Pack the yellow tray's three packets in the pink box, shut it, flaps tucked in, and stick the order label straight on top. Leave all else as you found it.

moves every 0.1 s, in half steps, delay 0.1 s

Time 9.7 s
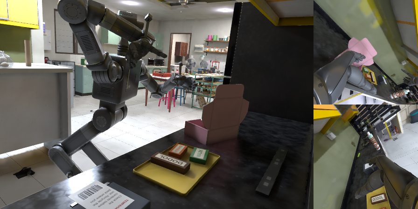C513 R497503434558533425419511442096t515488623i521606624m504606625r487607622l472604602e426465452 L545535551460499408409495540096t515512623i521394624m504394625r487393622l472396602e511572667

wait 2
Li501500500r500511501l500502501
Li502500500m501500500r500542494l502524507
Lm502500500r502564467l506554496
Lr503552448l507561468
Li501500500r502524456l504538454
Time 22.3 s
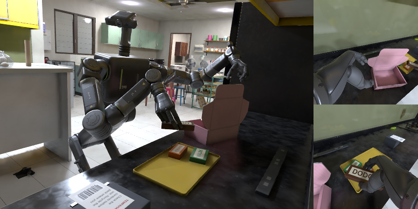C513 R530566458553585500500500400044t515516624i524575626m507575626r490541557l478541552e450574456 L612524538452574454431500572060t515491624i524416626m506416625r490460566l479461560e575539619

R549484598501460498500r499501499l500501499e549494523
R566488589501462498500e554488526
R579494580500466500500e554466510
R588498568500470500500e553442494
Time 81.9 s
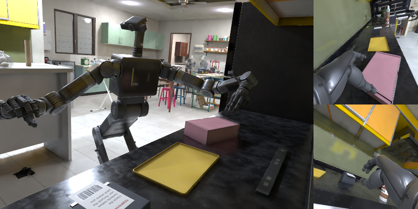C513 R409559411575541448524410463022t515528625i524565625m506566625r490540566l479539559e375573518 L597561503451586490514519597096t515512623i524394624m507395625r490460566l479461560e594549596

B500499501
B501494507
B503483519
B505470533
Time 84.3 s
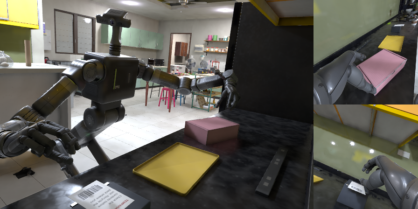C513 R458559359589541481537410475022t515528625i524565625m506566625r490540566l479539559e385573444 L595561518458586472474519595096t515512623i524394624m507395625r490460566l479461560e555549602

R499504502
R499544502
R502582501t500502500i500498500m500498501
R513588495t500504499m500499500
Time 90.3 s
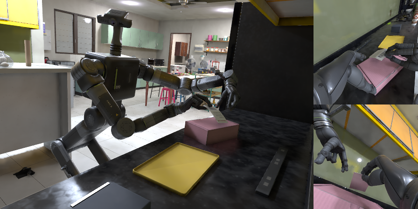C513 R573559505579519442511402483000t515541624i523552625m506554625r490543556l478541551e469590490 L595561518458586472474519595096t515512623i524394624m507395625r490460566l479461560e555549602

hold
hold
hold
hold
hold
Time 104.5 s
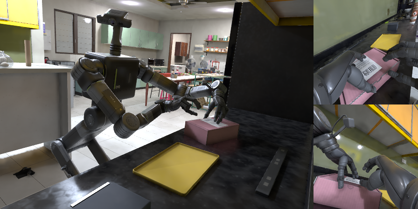C513 R554564507577537448513411456042t515519625i524575625m507576625r490540566l479539559e469585477 L576574506458586471475520595096t514508623i524394624m504400627r490460566l479461560e550561605

R411450429i500511500e440518437 L475502533t501503500m502496499
R437466449e462504451 L480520526t501504500m503493498
R469484476 L489528510
L497522503
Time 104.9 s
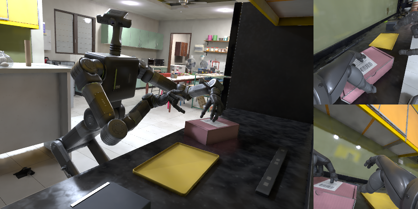C513 R540557496577537448514411456069t515505625i524589625m507589625r490540566l479539559e461588468 L573575511459586471474519595096t515511623i524394624m506396625r490460566l479461560e549562610

Lm499499500
Lm498500501
Lm497501502
L495502496m496502502
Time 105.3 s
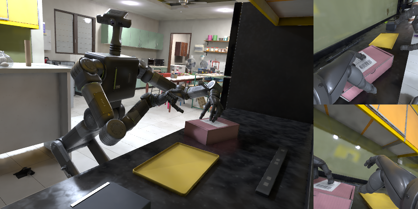C513 R540556496577537448513411456070t515504625i524589625m507590625r490540566l479539559e461588468 L573576512459586470474521594096t515512623i524394624m509393624r490460566l479461560e548563611

L494490498
L488480508
L478474525m497502501
L473482538m500501500
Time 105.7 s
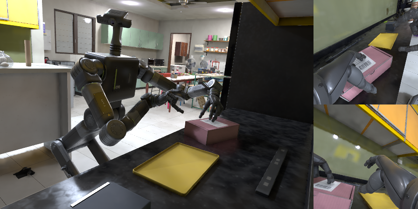C513 R540557495577537448513411456070t515504625i524589625m507590625r490540566l479539559e461588468 L571574513458586471474519595096t515511623i524394624m505394626r490460566l479461560e549562613

L470502539m501500499
L479522528
L489532510m501499500
L496526500
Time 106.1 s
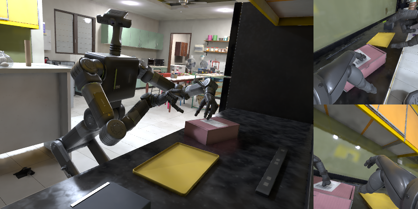C513 R540556496577537448513411456070t515504625i524589625m507590625r490540566l479539559e461588468 L568576519459586471474520595096t515511623i524394624m507394625r490460566l479461560e546564620

hold
Lm498502501
hold
Lm497504501
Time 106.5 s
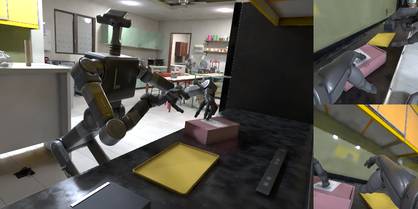C513 R540556496577537448513411456070t515504625i524589625m507590625r490540566l479539559e461588468 L568577519459586469474522594096t515511623i524394624m508392624r490460566l479461560e545564620

L496510498m497504502
L506478502m496505502
L519436511
L548414525
L574422541m501499500
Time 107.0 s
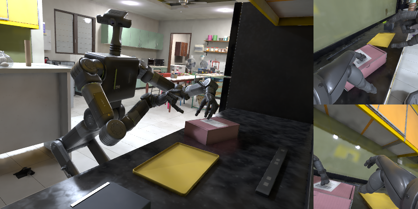C513 R540557496577537448513411456070t515504625i524589625m507590625r490540566l479539559e461588468 L571570521459586471474520595096t515511623i524394624m505396626r490460566l479461560e548560619

L590440550
L592446550
L563460536m501499499
L530478517
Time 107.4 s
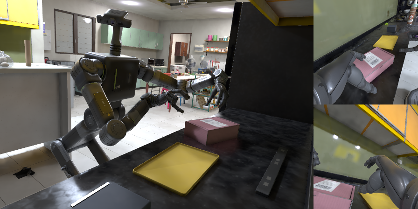C513 R540556496577537448513411456070t515504625i524589625m507590625r490540566l479539559e461588468 L588558530458586471474519595096t515511623i524394624m506395626r490460566l479461560e552551615

hold
R496498498
hold
hold
hold
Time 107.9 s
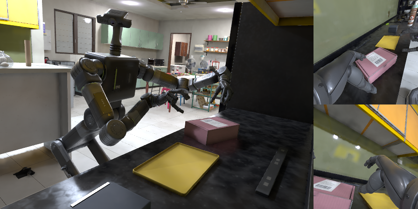C513 R540556496577537448513411456070t515504625i524589625m507590625r490540566l479539559e461588468 L590557531458586472474519595096t515511623i524394624m506394625r490460566l479461560e553551614

L497498497
R497498501
L497498497
hold
hold
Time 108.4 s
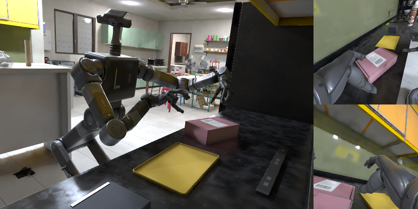C513 R540556496577537448513411456070t515504625i524589625m507590625r490540566l479539559e461588468 L590557530458586472474519595096t515511623i524394624m506394625r490460566l479461560e553551614

hold
hold
R496498498
hold
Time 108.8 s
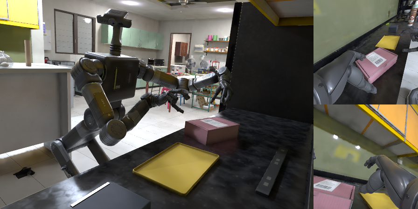C513 R540556496577537448513411456070t515504625i524589625m507590625r490540566l479539559e461588468 L590557530458586472474519595096t515511623i524394624m506394625r490460566l479461560e553551614

hold
hold
hold
hold
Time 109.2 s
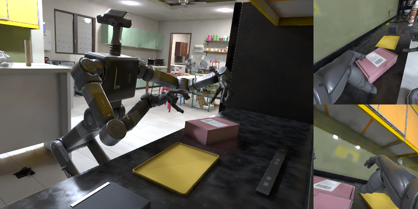C513 R540556496577537448513411456070t515504625i524589625m507590625r490540566l479539559e461588468 L590557530458586472474519595096t515511623i524394624m506394625r490460566l479461560e553551614

done
